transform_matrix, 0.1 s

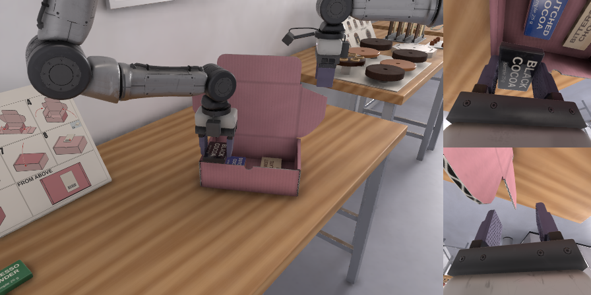R 122 -205 1056, -2 1 -100, 88 -47 -2, 56. L 102 91 913, 0 1 -100, -46 -89 0, 54. Base. Camera -633 305 1351, 83 -25 -49, -30 -95 -1
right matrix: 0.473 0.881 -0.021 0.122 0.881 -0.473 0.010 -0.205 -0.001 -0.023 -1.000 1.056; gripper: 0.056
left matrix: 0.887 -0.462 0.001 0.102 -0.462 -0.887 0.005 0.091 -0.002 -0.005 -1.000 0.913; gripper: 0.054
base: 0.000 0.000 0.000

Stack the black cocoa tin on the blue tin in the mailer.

right matrix: 0.473 0.881 -0.021 0.122 0.881 -0.473 0.011 -0.205 -0.001 -0.024 -1.000 1.056
left matrix: 0.887 -0.462 0.001 0.130 -0.462 -0.887 0.005 0.048 -0.001 -0.005 -1.000 0.915; gripper: 0.028
